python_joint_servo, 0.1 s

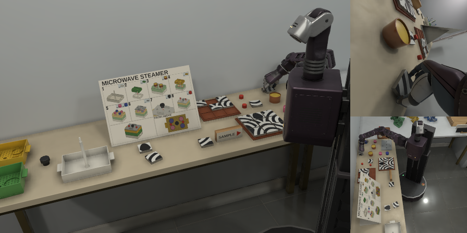R joints 108 111 -127 58 143 -61 -128, 236 -645 13, 31 -29 -90, 68 73 0, 34, tips 13 6 104, 13 69 105, 5 36 60, -8 34 53, -18 33 48. Torso joints 620. Base. Camera 99 1070 853, 33 -80 -50, -94 -33 -8
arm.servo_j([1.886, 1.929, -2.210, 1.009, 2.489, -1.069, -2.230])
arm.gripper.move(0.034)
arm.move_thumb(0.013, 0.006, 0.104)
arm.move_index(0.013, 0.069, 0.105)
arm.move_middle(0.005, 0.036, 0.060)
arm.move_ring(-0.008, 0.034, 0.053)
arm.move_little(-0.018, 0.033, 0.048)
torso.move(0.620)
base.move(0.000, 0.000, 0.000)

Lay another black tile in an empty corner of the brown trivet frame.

arm.servo_j([1.829, 1.942, -2.117, 1.052, 2.453, -1.077, -2.182])
arm.gripper.move(0.019)
arm.move_thumb(0.014, 0.019, 0.104)
arm.move_index(0.014, 0.057, 0.104)
arm.move_middle(0.005, 0.036, 0.057)
arm.move_ring(-0.008, 0.034, 0.052)
arm.move_little(-0.017, 0.033, 0.047)
